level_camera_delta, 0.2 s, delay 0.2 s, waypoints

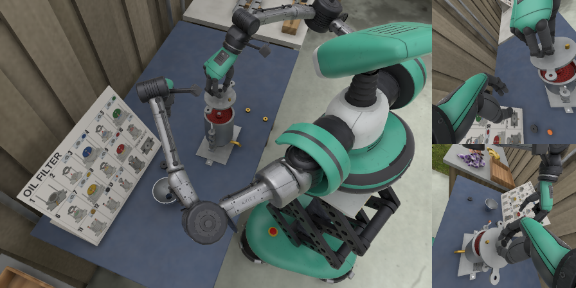R 11 762 663, 1 100 -2, -77 0 -64, 13, tips 16 34 124, 24 61 125, 6 62 125, -11 42 56, -22 42 51. L -149 762 600, -4 100 -1, 5 -1 -100, 35, tips 15 -22 125, 24 -71 125, 7 -72 125, -10 -40 66, -22 -39 60. Base. Camera 1810, 0 85 52, 100 1 0

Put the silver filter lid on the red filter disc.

R497513482500485500487t500523490i498487495m500486493r501500500l501499501 L500499500500500500499t500500500i500501500r500501500l500500500 B500500500
